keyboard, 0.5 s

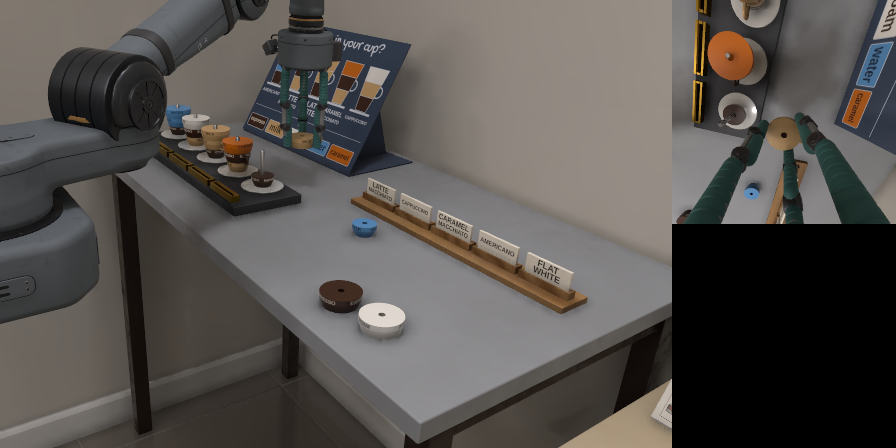R -47 342 1212, 0 100 1, -5 -1 100, 48. Base. Camera 444, 2 39 92, 100 -5 0

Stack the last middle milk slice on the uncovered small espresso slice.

> a8 r22 s8 e20 x9
